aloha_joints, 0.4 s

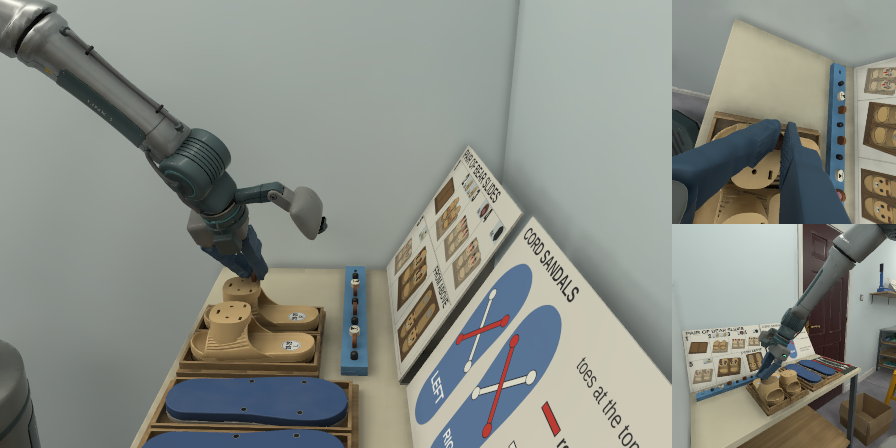R joints 30 13 119 47 39 64, 526 -155 99, 47 26 -84, 72 -66 20, 6. Torso joints 44. Base. Camera 111 -1013 517, 52 78 -34, 83 -56 0
[0.524, 0.233, 2.078, 0.817, 0.682, 1.122, 0.07, 0.044, 0.000, 0.000, 0.000]

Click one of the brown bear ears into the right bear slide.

[0.523, 0.232, 2.076, 0.815, 0.684, 1.125, 0.15, 0.044, 0.000, 0.000, 0.000]
